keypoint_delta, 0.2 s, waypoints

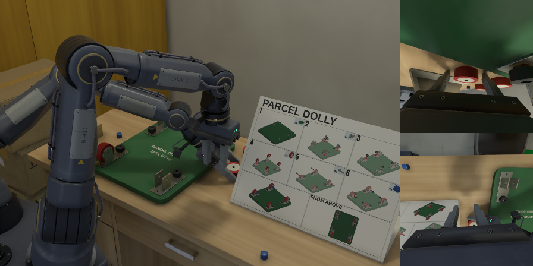R 28 665 1012, 0 100 0, -85 0 53, 36. L 83 779 1145, 68 72 -12, 17 0 98, 76. Base. Camera 1550, -1 50 87, 100 2 0

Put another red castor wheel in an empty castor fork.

R500500500 L501500499492501461506501540 B500500500
